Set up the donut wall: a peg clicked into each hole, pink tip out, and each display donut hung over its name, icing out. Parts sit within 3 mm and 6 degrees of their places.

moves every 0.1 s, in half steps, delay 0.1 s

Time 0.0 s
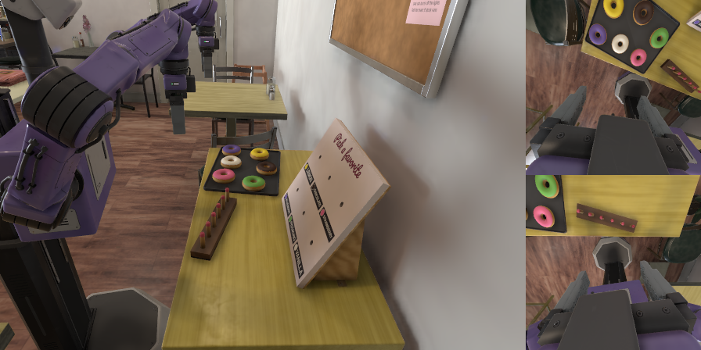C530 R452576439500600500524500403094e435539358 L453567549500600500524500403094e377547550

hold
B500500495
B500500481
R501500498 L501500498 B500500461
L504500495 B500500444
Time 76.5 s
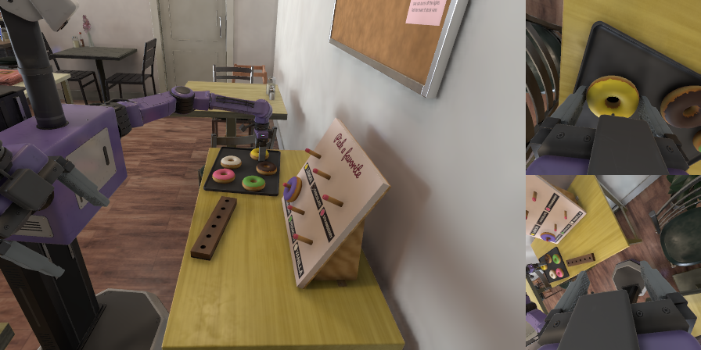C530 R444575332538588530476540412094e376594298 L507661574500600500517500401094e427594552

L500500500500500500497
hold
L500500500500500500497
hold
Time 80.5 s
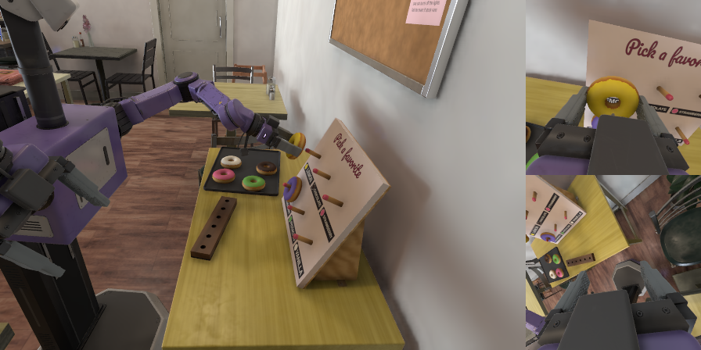C530 R444575332538588530476540412094e376594298 L534600470590543504505500400087e438576538

hold
L516506502
L533514503
L550522503
L561528503
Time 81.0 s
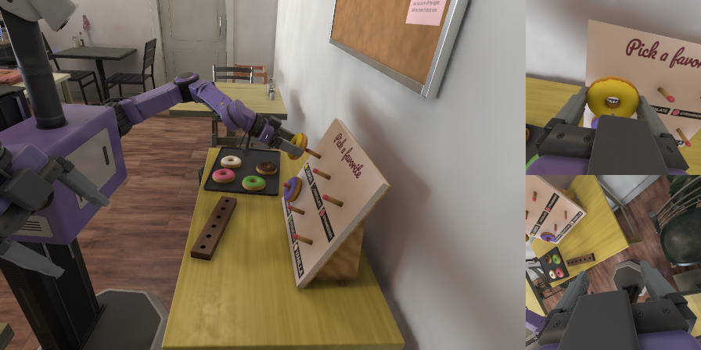C530 R444575332538588530476540412094e376594298 L536601470590543504505500400087e438577537

L561530503
L557530504
L544528503
L532524502501500498510
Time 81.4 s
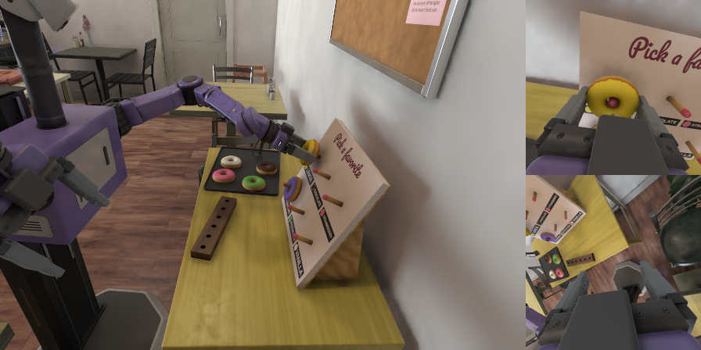C530 R444575332538588530476540412094e376594298 L547606471590543504505500400087e442578532

L517516500
hold
L502502501
hold
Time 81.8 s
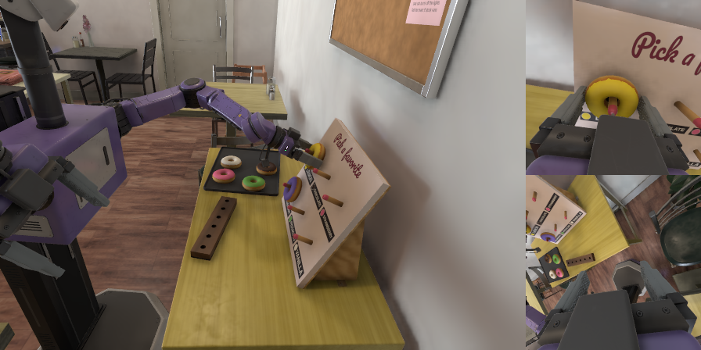C530 R444575332538588530476540412094e376594298 L551609471591542505505500400094e444580530

hold
hold
L472486500e488500519
L442474498499500502500e478494532
L410470504497500512500
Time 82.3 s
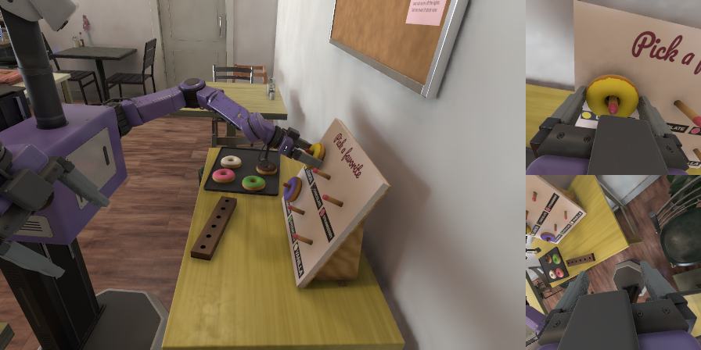C530 R444575332538588530476540412094e376594298 L549609471591542505505500400094e444580530

L397480514497500523500
L406510531498500536500
L423540546499500545500
L440562558498498549500
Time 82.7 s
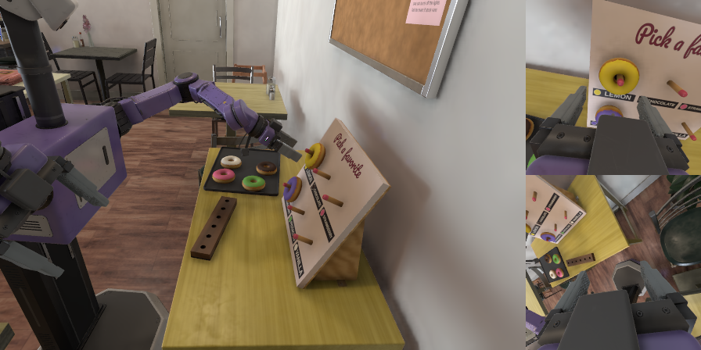C530 R443575332538588530476540412094e376594298 L532608475582557504505500400094e436577540

L446572564497498550500e471514536
L446572564497498550500e475518531
L447572563497500550500
L447568563498500549500
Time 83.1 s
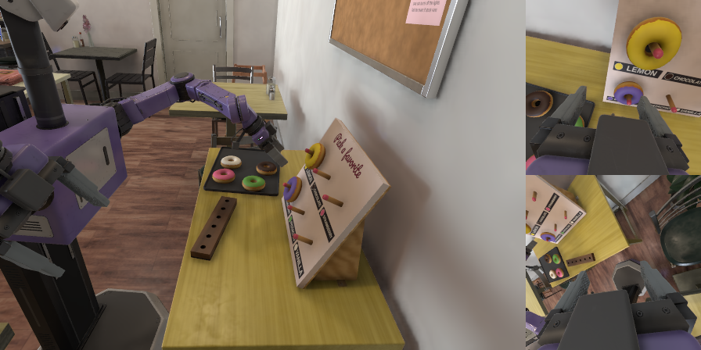C530 R444575332538588530476540412094e376594298 L524618484566575503506500400094e432578544

L447568561498498549500
L447566561498498549500
L447564561497498550500
L448564559497500550500
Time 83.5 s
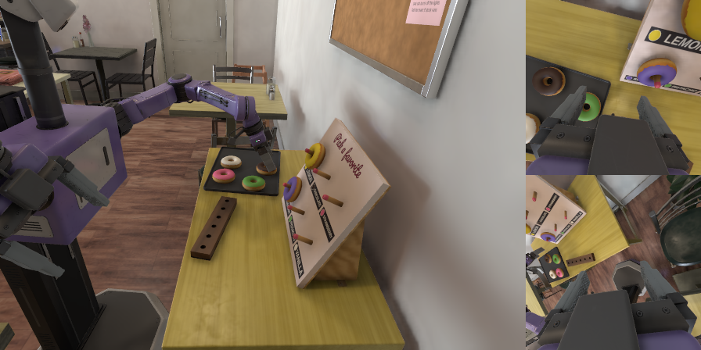C530 R444575332538588530476540412094e376594298 L515630495542591502506500400094e429580548

L448562559498500549500
L447566556498498549500e503520503
L450568553499498545500
L462574541498498536500
